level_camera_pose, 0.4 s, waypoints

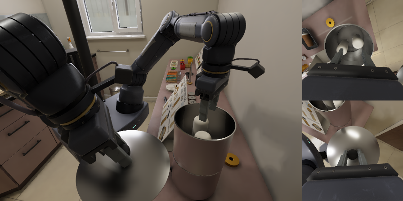R -70 243 201, 35 93 14, 36 0 -93, 31. L 158 271 365, 0 100 -1, -66 0 -75, 58. Base. Camera 1445, -3 52 85, 100 5 0
R482561300535593514536500407031 L539568341500600499434500425058 B500500500

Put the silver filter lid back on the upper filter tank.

R482561300535593513536500407000 L541567344500600500435500424058
